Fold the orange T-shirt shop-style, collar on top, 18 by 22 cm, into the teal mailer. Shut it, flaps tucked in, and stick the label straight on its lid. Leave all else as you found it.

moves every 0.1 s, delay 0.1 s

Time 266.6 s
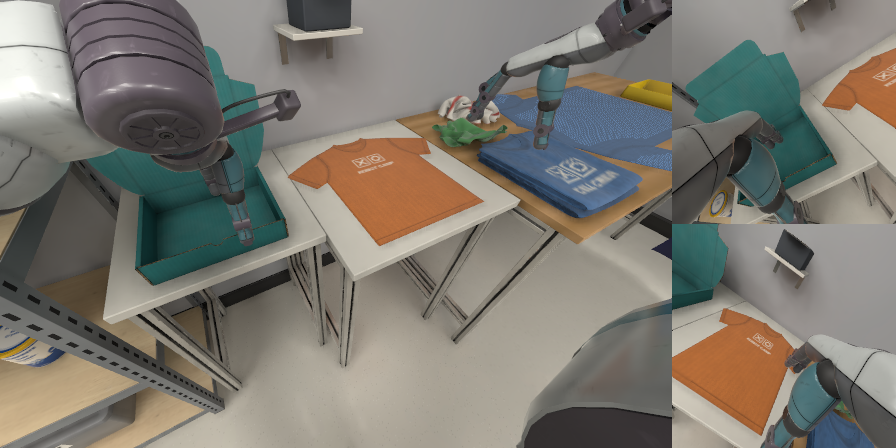C546 R587554372500600500449500586119t521486652i530630654m506630655e637446256 L460568326500600500550500414119t522514652i530370654m506370654e369519254 E470546

hold
E499490
E497466
E495437
E494420
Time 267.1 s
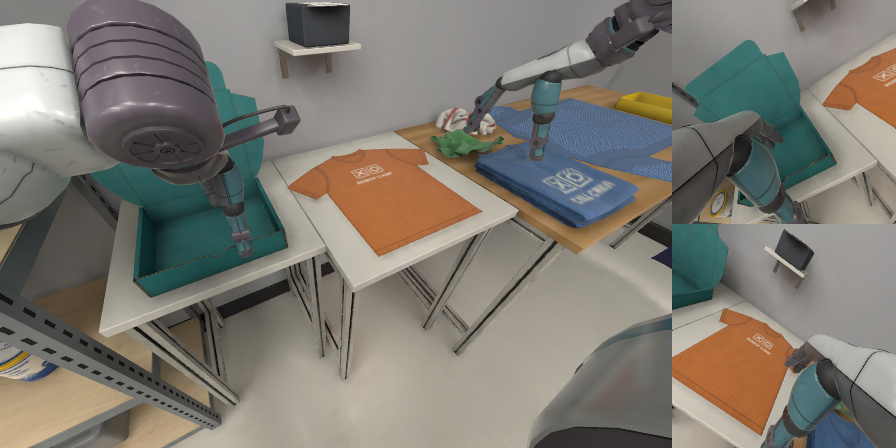C543 R586555371500600500449500586119t521486652i530630654m506630655e637448256 L460569325500600500551500414119t522514652i530370654m506370654e369520252 E469542

E495426
E497451
hold
hold
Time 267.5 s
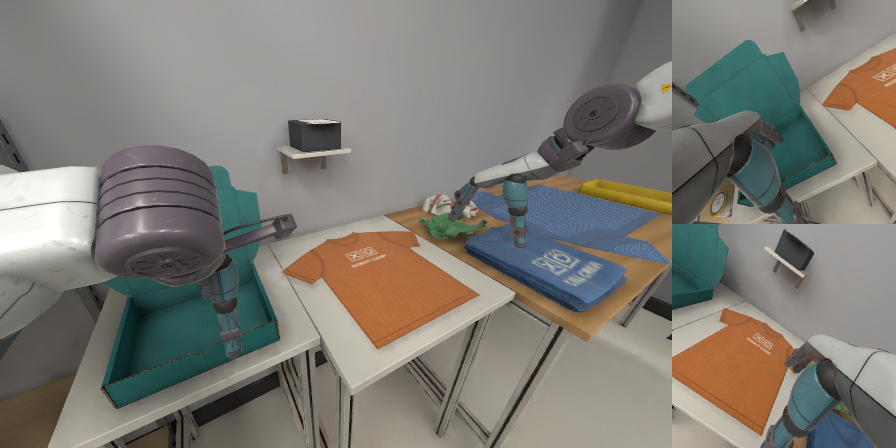C526 R583561371500600500447500585119t521486652i530630654m506630655e637454257 L458576322500600500553500415119t522514652i530370654m506370654e368526247 E468526

hold
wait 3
R500499500 L500499500
R500495500e491488500 L500495500e500512502
R500488500e484476501 L500488500e501519504
